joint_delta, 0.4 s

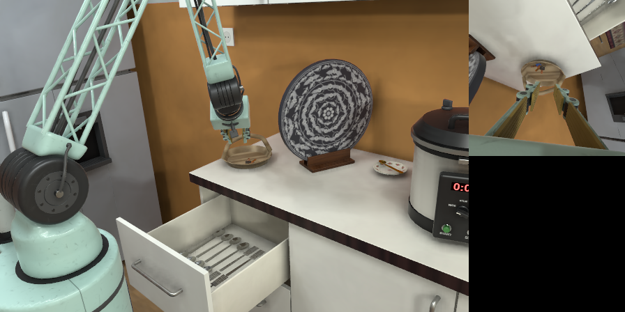R joints -1 33 135 -49 -39 12, 754 171 434, 56 49 -67, -66 75 -1, 40. Torso joints 227. Camera -210 -848 935, 63 68 -38, 71 -70 -8

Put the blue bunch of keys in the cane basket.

R510476509452522538500
